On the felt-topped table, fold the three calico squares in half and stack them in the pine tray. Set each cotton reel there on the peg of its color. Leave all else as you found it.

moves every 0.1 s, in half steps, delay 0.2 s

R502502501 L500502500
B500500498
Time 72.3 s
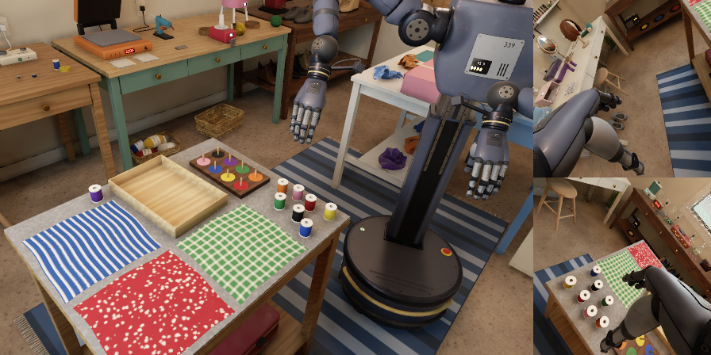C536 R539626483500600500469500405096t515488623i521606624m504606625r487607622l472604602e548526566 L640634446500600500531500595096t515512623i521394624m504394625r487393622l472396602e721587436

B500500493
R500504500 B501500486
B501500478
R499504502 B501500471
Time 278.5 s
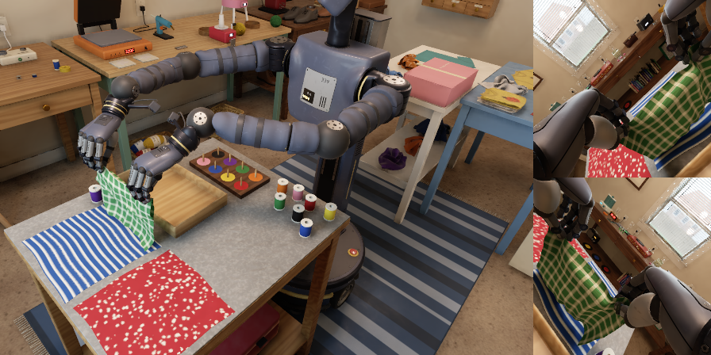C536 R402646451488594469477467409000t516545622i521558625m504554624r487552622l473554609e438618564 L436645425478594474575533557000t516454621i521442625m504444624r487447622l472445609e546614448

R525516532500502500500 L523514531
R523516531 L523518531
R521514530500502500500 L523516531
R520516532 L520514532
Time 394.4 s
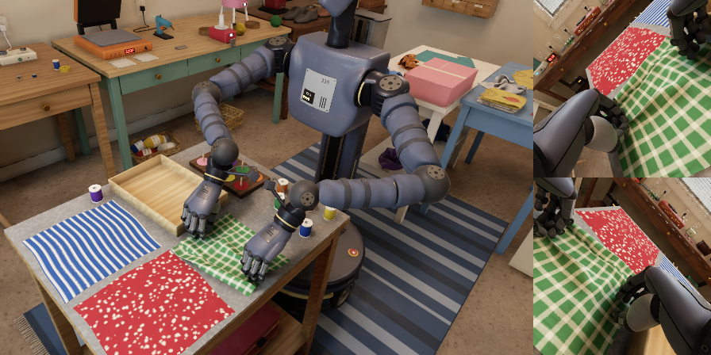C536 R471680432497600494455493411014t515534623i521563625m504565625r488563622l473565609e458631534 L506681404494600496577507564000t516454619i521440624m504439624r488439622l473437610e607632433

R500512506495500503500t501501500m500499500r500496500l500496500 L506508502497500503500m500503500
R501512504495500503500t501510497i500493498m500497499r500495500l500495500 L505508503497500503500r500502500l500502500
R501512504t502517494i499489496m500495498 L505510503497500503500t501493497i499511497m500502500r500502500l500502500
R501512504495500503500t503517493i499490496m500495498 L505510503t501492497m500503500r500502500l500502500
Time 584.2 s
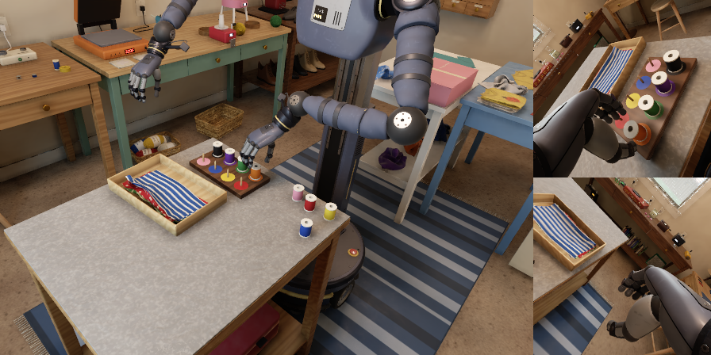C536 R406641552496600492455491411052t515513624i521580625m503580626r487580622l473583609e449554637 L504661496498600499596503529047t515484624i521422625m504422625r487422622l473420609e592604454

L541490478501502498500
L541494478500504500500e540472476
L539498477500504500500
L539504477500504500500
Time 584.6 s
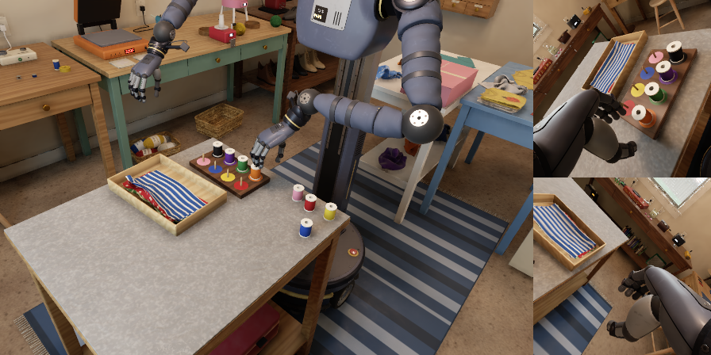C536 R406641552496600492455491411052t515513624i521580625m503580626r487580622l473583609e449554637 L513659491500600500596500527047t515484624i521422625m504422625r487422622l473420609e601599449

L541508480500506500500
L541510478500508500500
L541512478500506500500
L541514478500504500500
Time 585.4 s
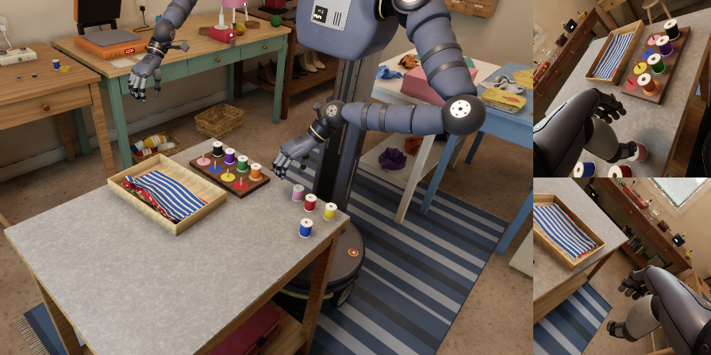C536 R406641552496600492455491411052t515513624i521580625m503580626r487580622l473583609e449554638 L530662481499600499598501520047t515484624i521422625m504422625r487422622l473420609e619590446

L522512487e518480495
L515510490
L512510493
L507506496
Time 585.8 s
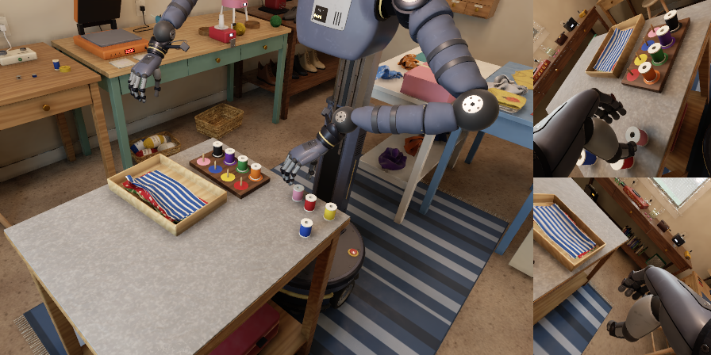C536 R406641552496600492455491411052t515513624i521580625m503580626r487580622l473583609e449554638 L534664479499600500598501520047t515484624i521422625m504422625r487422622l473420609e623587445

L502504499
hold
hold
L500510500501502498500
L500518500
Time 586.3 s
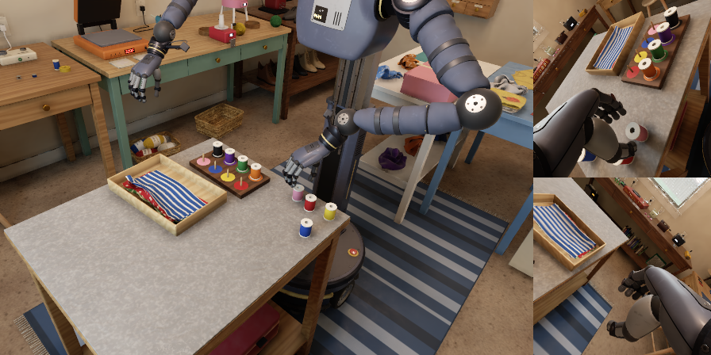C536 R406641552496600492455491411052t515513624i521580625m503580626r487580622l473583609e449554638 L536665478499600500598501520047t515484624i521422625m504422625r487422622l473420609e624586446

L500522500
L499522502
L500522500
L500522500
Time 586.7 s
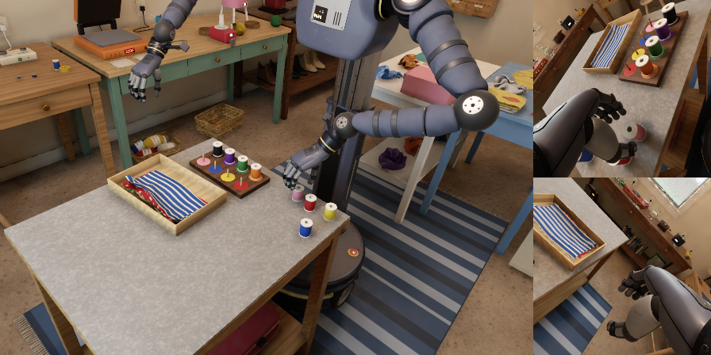C536 R406641552496600492455491411052t515513624i521580625m503580626r487580622l473583609e449554638 L535668478500600500598500520047t515484624i521422625m504422625r487422622l473420609e623588446

L500522500
L500522500
L500518500
L500514500
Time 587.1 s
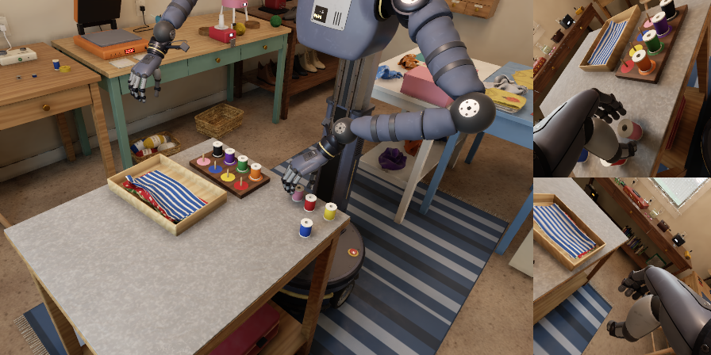C536 R406641552496600492455491411052t515513624i521580625m503580626r487580622l473583609e449554638 L535672478500600500598500520047t515484624i521422625m504422625r487422622l473420609e623590447

hold
hold
Lt500495500i500504500m500504500r500504500l500504500
Li500505500m500505500r500505500l500505500
Lt500495500m500505500r500505500l500505500
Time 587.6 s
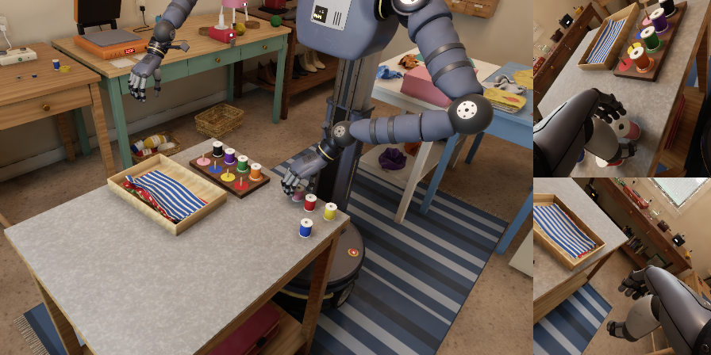C536 R406641552496600492455491411052t515513624i521580625m503580626r487580622l473583609e449554638 L535674478500600500598500520047t515484624i521422625m504422625r487422622l473420609e623591448

Lt500496500i500504500m500505500r500505500l500505500
Lt500496500i500504500m500505500r500505500l500505500
Lt500496500i500504500m500505500r500505500l500505500
Lt500496500i500504500m500505500r500505500l500505500
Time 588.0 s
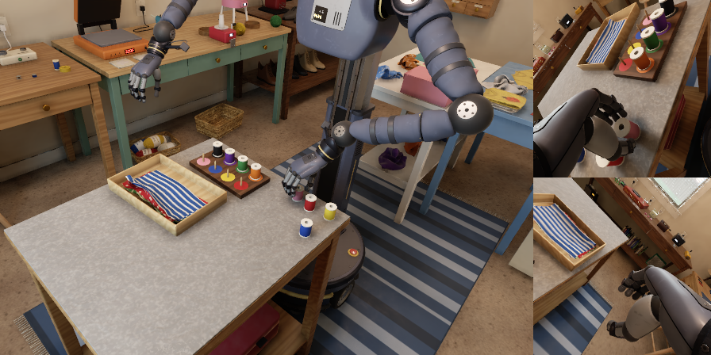C536 R406641552496600492455491411052t515513624i521580625m503580626r487580622l473583609e449554638 L535674478500600500598500520035t515478625i521428625m504429625r487429622l473427609e623591448

Lt500495500i500504500m500505500r500505500l500505500
Lt499500500i500504501m500501500r500505500l500505500
Lt500497499i499500500m500501499
Lt500491498i500502499m500503499
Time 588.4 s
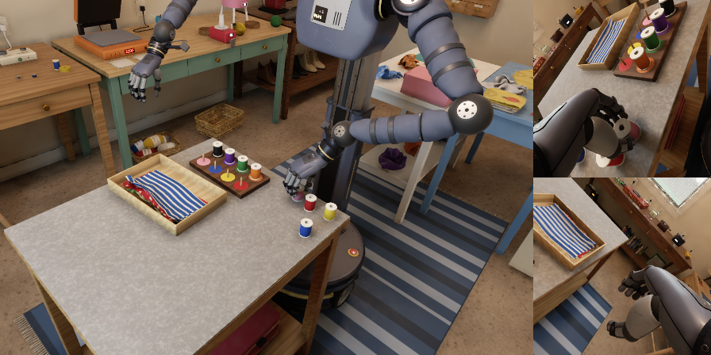C536 R406641552496600492455491411052t515513624i521580625m503580626r487580622l473583609e449554638 L535674478500600500598500520028t516476625i521432625m504433626r487435622l472433609e623591448

Lt501485496i500504498m500504498
Lt501485496i500507498m501505498
Lm501506498
Li499508498
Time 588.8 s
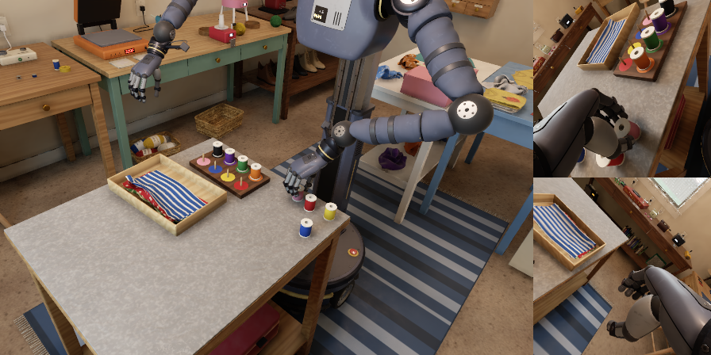C536 R406641552496600492455491411052t515513624i521580625m503580626r487580622l473583609e449554638 L535674478500600500598500520027t515474624i521432625m503433626r487438622l472436609e623591448

hold
hold
L500496500
L500488500
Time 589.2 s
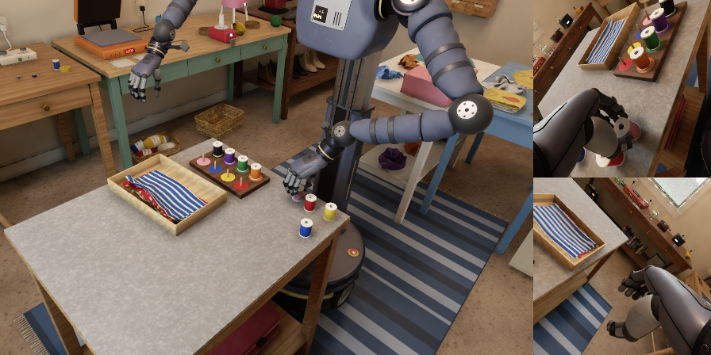C536 R406641552496600492455491411052t515513624i521580625m503580626r487580622l473583609e449554638 L535674478500600500598500520026t516473624i521432625m504432625r487438622l472436609e623591448

L500480500
L500476500
L500470500
L500466500
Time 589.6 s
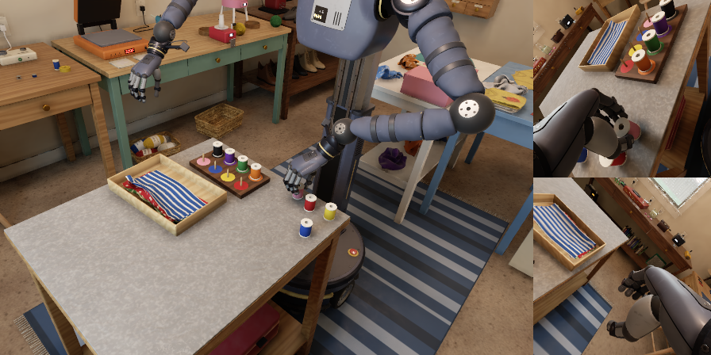C536 R406641552496600492455491411052t515513624i521580625m503580626r487580622l473583609e449554638 L535671478500600500598500520026t516473624i521432625m504432626r487438622l472436609e623589447

L495458503e498474483
L488452505
L479454509
L470460513
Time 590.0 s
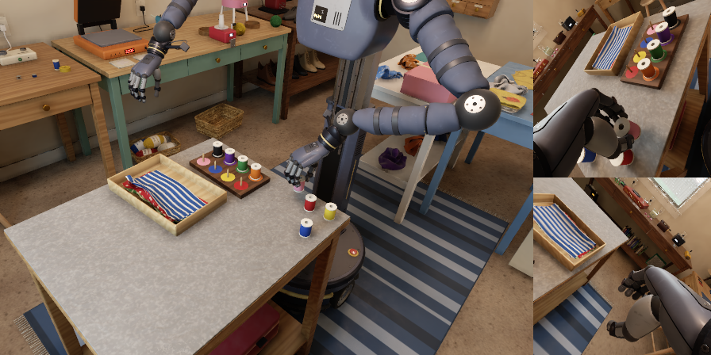C536 R406641552496600492455491411052t515513624i521580625m503580626r487580622l473583609e449554638 L535663478500600500598500520026t516473624i521432625m504432626r487438622l472436609e624586445

L457470520502502499500
L446478525
L441488527500502500500
L441496527
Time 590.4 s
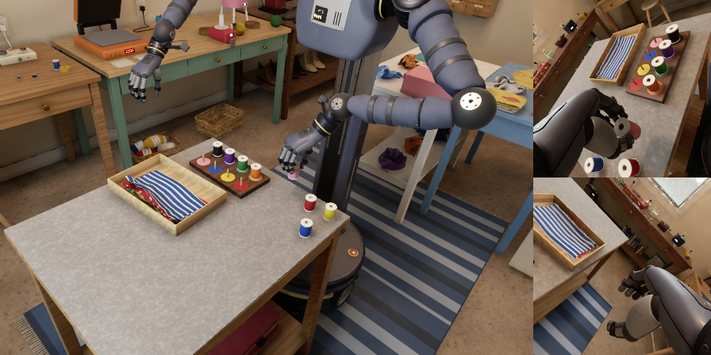C536 R406641552496600492455491411052t515513624i521580625m503580626r487580622l473583609e449554638 L529654481500600500598500519026t516473624i521432625m504432626r487438622l472436609e618586443

L441502527e433520503
L441502526500502500500
L441502526
L441502527
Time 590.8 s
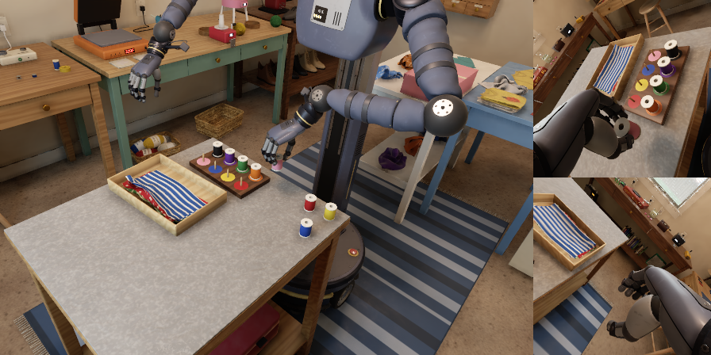C536 R406641552496600492455491411052t515513624i521580625m503580626r487580622l473583609e449553638 L514652488501600500598499518026t516473624i521432625m504432626r487438622l472436609e601592444

L441502527
L441502527
L441502527499502502500e436508516
L441502527e436504516
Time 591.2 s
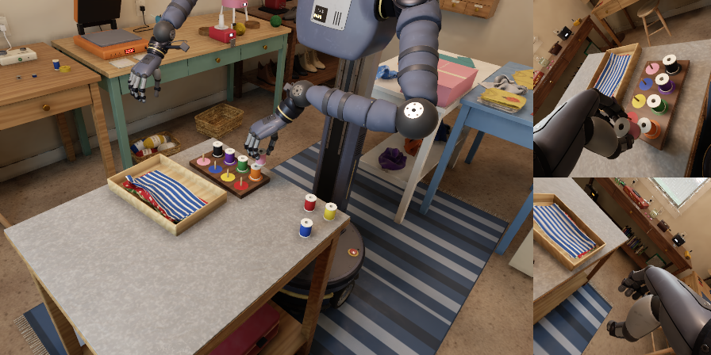C536 R406641552496600492455491411052t515513624i521580625m503580626r487580622l473583609e449554637 L502652494501600501599499517026t516473624i521432625m504432626r487438622l472436609e587597448

L441502527e437504520
L441502527
L441502527
L441502527500502500500
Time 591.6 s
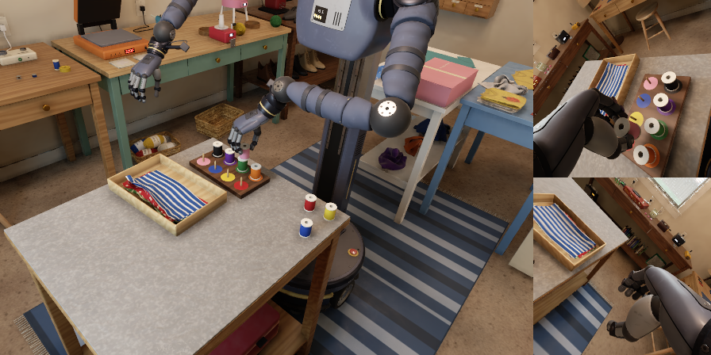C536 R406641552496600492455491411052t515513624i521580625m503580626r487580622l473583609e449554638 L490653499501600500599499516026t516473624i521432625m504432626r487438622l472436609e577598451

L441502527
L441504526
L443504526e447492529
L445504527
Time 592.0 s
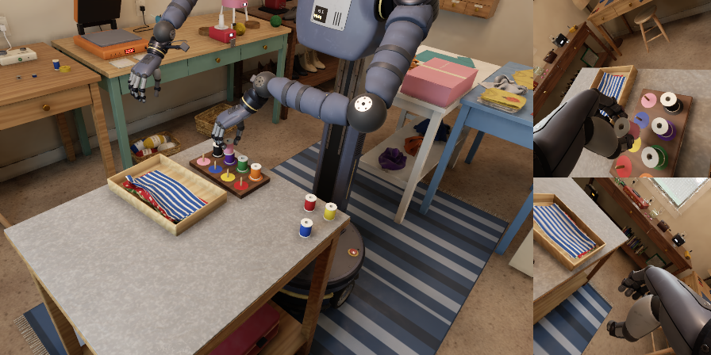C536 R406641552496600492455491411052t515513624i521580625m503580626r487580622l473583609e449554638 L477653506501600500599499515026t516473624i521432625m504432626r487438622l472436609e565599458

L448504525499502502500
L451508522
L458512518
L467516514
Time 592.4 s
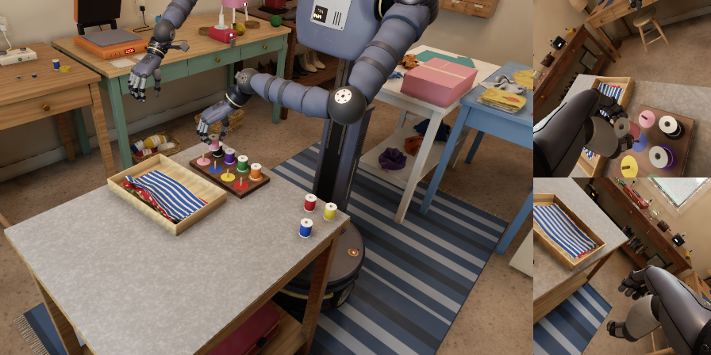C536 R406641552496600492455491411052t515513624i521580625m503580626r487580622l473583609e449554638 L466653511501600500599499515026t516473624i521432625m504433626r487438622l472436609e554599466

L479518509
L488520507
L495522505
L498520501
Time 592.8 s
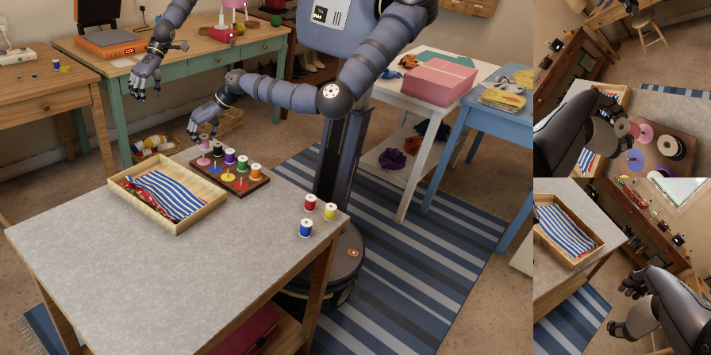C536 R406641552496600492455491411052t515513624i521580625m503580626r487580622l473583609e449554638 L458656514500600500599500515026t516473624i521432625m504433626r487438622l472436609e549599472

L498512499t500488497i500508498m500507498
hold
hold
hold
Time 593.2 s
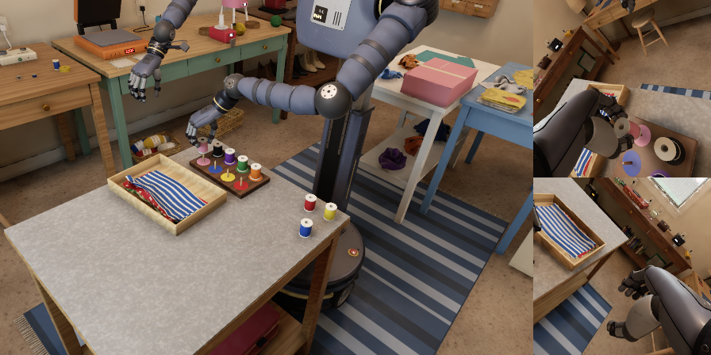C536 R406641552496600492455491411052t515513624i521580625m503580626r487580622l473583609e449554638 L457659515500600500599500515026t516473624i521432625m504433626r487438622l472436609e548600474

L502504501
L501508498
L501512498
L501512498
L501512498499502502500
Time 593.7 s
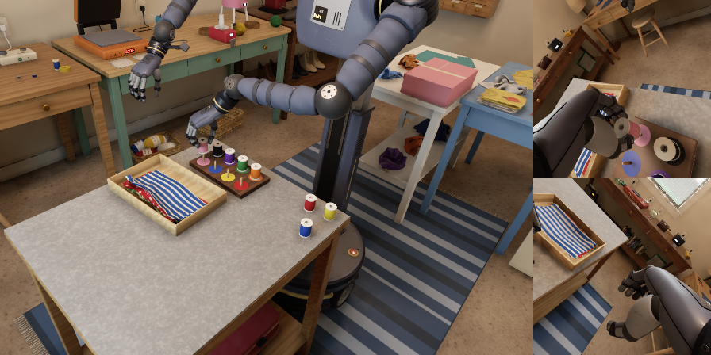C536 R406641552496600492455491411052t515513624i521580625m503580626r487580622l473583609e449554638 L457660515500600500599500515026t515473624i521432625m504433626r487438622l472436609e548600474

L501512498
L501514498e497496497
L500514500
L500512500
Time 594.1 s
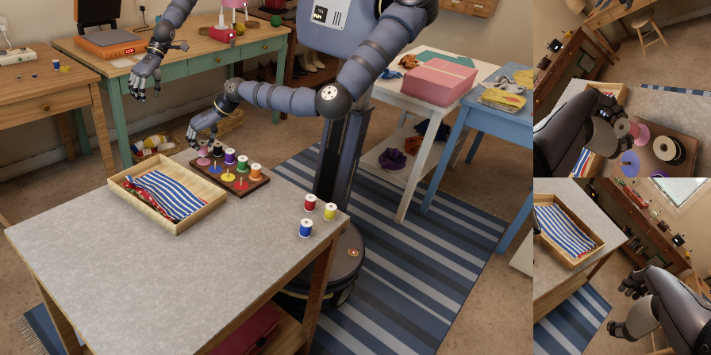C536 R406641552496600492455491411052t515513624i521580625m503580626r487580622l473583609e449554638 L457663515499600500599501514026t515473624i521432625m504433626r487438622l472436609e549601474

L500512500
L500512500
L500512500
L500512500
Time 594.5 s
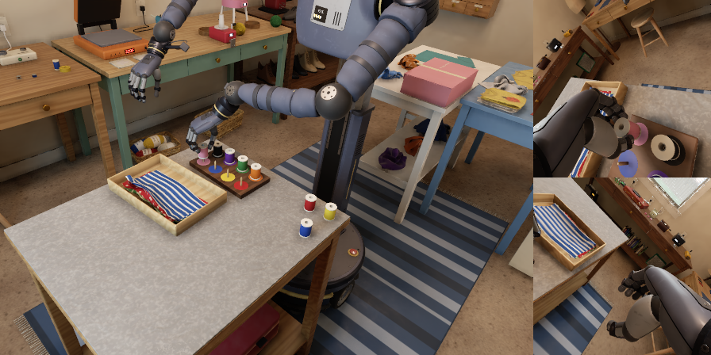C536 R406641552496600492455491411052t515513624i521580625m503580626r487580622l473583609e449554638 L457665515499600500599501514026t515473624i521432625m504433626r487438622l472436609e549601475

L500512500
L500512500
L502512501
L502512501
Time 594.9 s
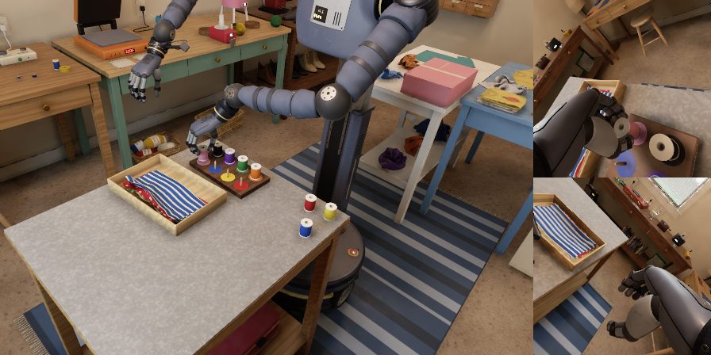C536 R406641552496600492455491411052t515513624i521580625m503580626r487580622l473583609e449554638 L457667514499600500599501514026t515473624i521432625m504433626r487438622l472436609e549602476

L500514500
hold
L500506500
hold
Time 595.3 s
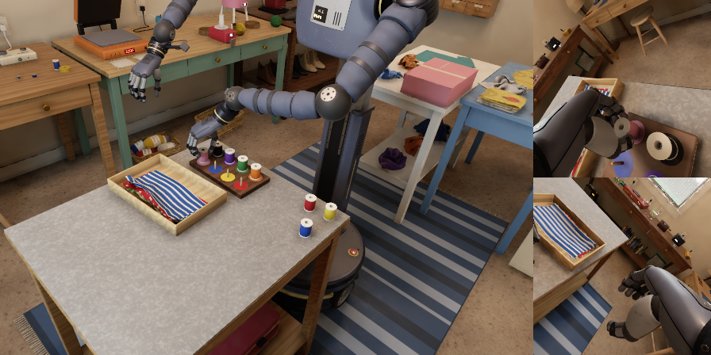C536 R406641552496600492455491411052t515513624i521580625m503580626r487580622l473583609e449554638 L457669515499600500599501514026t515473624i521432625m504433626r487438622l472436609e549603477

hold
Lt501491498i500506498m500505498
Lt500497500i500502500m500502500
Lt500501500i500499500m500499500r500499500l500499500
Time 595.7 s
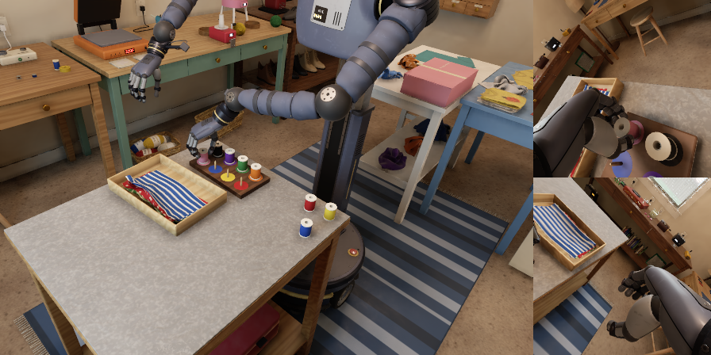C536 R406641552496600492455491411052t515513624i521580625m503580626r487580622l473583609e449554638 L457670515499600500599501514026t515473624i521432625m504433626r487438622l472436609e549603477

Lt500502500i500497500m500497500r500497500l500497500
Lt500503500i500496500m500496500r500496500l500496500
Lt500504500i500496500m500496500r500495500l500495500
Lt500508500i500493500m500492500r500486500l500487500
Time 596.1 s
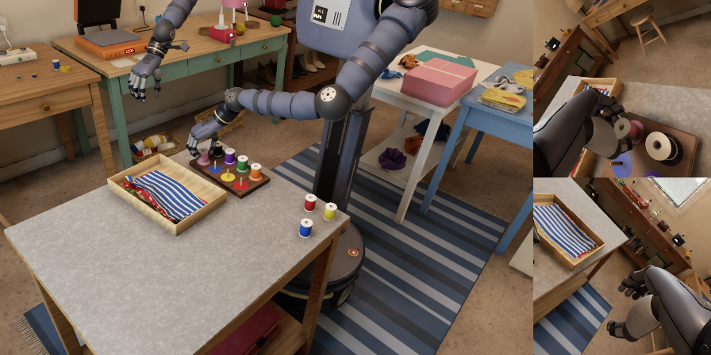C536 R406641552496600492455491411052t515513624i521580625m503580626r487580622l473583609e449554638 L457670515499600500599501514029t515476624i521431625m503432626r487437622l472435609e549603477

Lr500489500l500488500
Lr500492500
hold
L500500500m501500500
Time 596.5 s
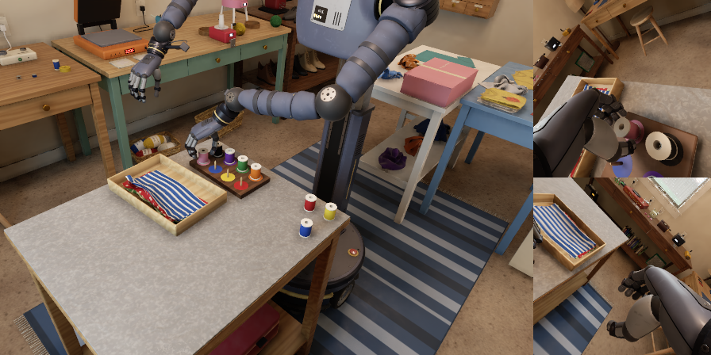C536 R406641552496600492455491411052t515513624i521580625m503580626r487580622l473583609e449554638 L457670514499600500599501514044t515483624i521424625m503424626r487424622l472422609e549603477

L500494500
L498486499
L498478499
L500472500
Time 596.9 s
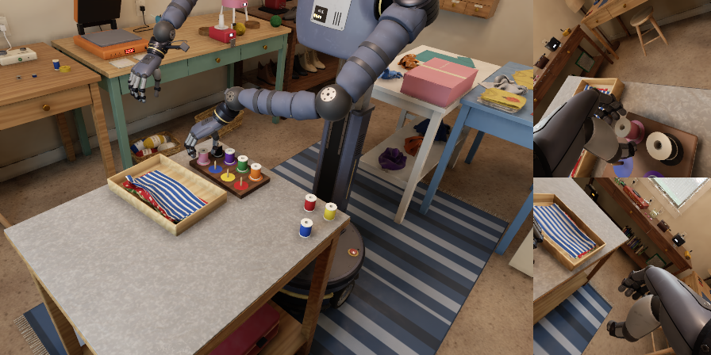C536 R406641552496600492455491411052t515513624i521580625m503580626r487580622l473583609e449554638 L457669514499600500599501514047t515484624i521423625m504422626r487422622l472420609e549603477

L505466495
L513464491501500498500e502480469
L524470480
L535478470501498498500
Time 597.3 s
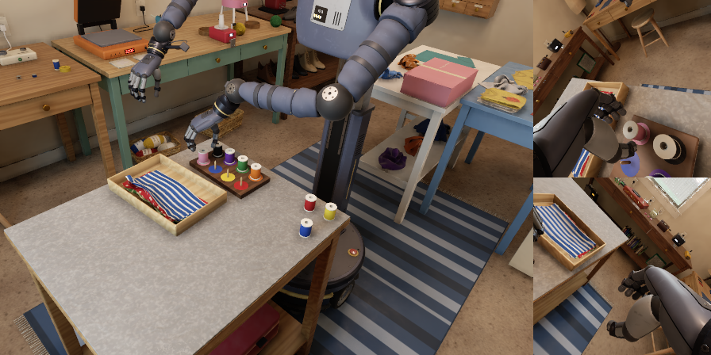C536 R406641552496600492455491411052t515513624i521580625m503580626r487580622l473583609e449554638 L458661514500600500599500514047t515484624i521423625m504422626r487422622l472420609e550600472

L544486460500496500500
L550490453500494500500
L555498449500494500500
L557502449500496500500e554490453
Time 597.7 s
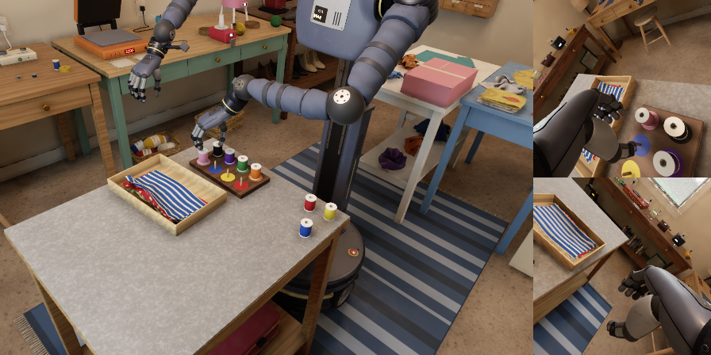C536 R406641552496600492455491411052t515513624i521580625m503580626r487580622l473583609e449554638 L466657507500600500599500516047t515484624i521423625m504422626r487422622l472420609e555599466

L557504451501496498500e554486454
L555502451501496498500e557486459
L555502449500496500500e560486462
L555504449
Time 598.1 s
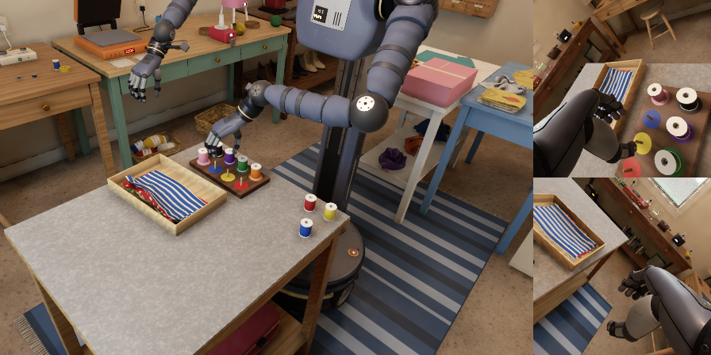C536 R406641552496600492455491411052t515513624i521580625m503580626r487580622l473583609e449554638 L478656496500600500598500519047t515484624i521423625m504422626r487422622l472420609e567598456

L557504449500498500500
L557504449501496498500
L555504449
L555504449500498500500
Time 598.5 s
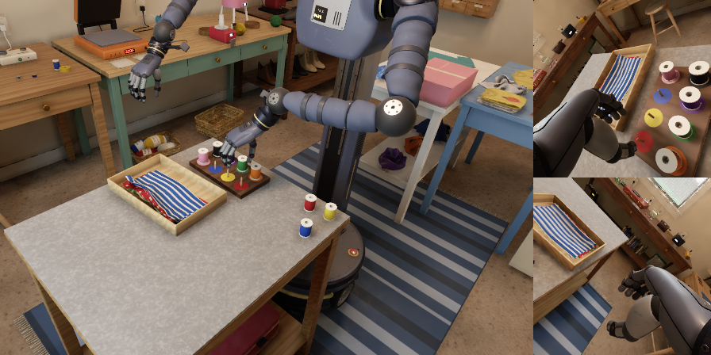C536 R406641552496600492455491411052t515513624i521580625m503580626r487580622l473583609e449554638 L490656485500600500598500522047t515484624i521423625m504422626r487422622l472420609e581596449

L555504449500498500500e563470474
L557504449500498500500e560466477
L557504449500498500500e561468481
L557506449500496500500e562470486
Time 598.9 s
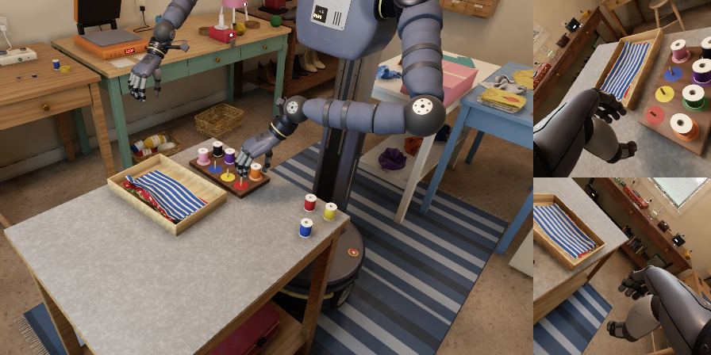C536 R406641552496600492455491411052t515513624i521580625m503580626r487580622l473583609e449554637 L502657474500600500597500523047t515484624i521423625m504422626r487422622l472420609e594592444

L555506451
L555504451500498500500
L555504449500496500500
L555506449
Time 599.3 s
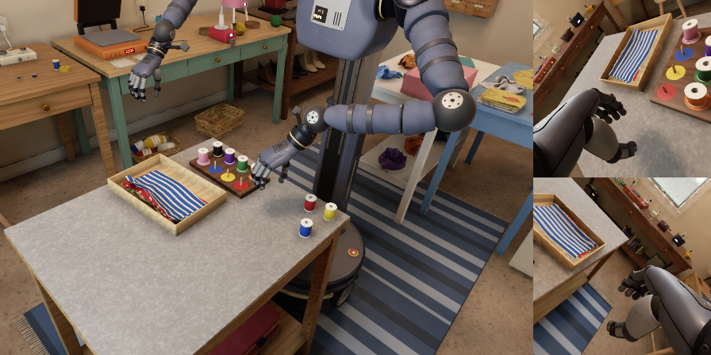C536 R406641552496600492455491411052t515513624i521580625m503580626r487580622l473583609e449554638 L514657463500600500597500525047t515484624i521423625m504422626r487422622l472420609e608586441

L554506453501496498500
L552506452
L549508455500496500500
L544510458500496500500
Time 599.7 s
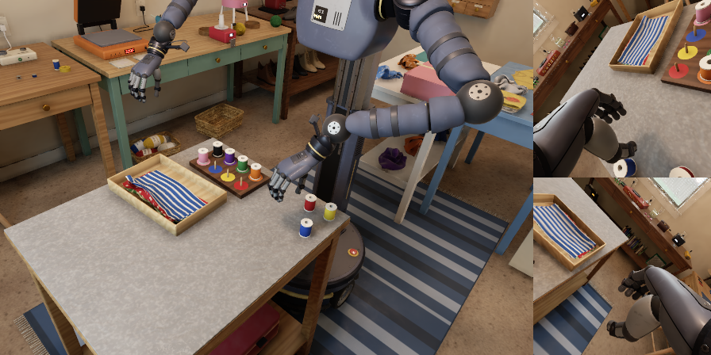C536 R406641552496600492455491411052t515513624i521580625m503580626r487580622l473583609e449554638 L525658452500600500596500528047t515484624i521423625m504422626r487422622l472420609e620580440

L540514465500496500500
L535516470500496500500
L525518476e515482500
L517518482
